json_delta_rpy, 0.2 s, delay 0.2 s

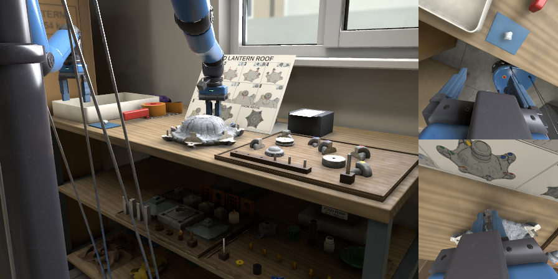R 630 -54 41, 0 0 -100, 17 -99 0, 20. L 438 414 120, 0 0 -100, 0 -100 0, 94. Base. Camera -498 -594 296, 87 43 -25, 44 -90 -1

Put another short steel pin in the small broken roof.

{"right": {"position": {"x": -1.6, "y": -1.6, "z": 24.2}}}
